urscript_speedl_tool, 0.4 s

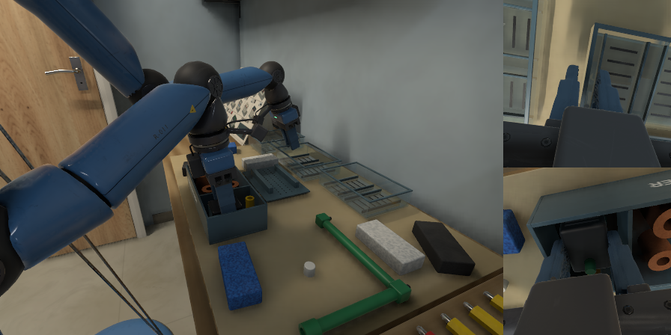R -58 273 425, 12 99 5, -37 0 93, 44. L 125 276 771, 33 94 13, 37 0 -93, 20. Base. Camera 347, -1 42 91, 100 2 0

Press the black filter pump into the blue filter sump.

speedl(in_tool([0.003, -0.002, 0.021, 0.00, 0.00, 0.00]), a=5) # right
rq_move(163) # right
speedl(in_tool([-0.007, 0.000, 0.021, 0.00, 0.00, 0.00]), a=5) # left
rq_move(201) # left
set_base([0.000, 0.000, 0.000])
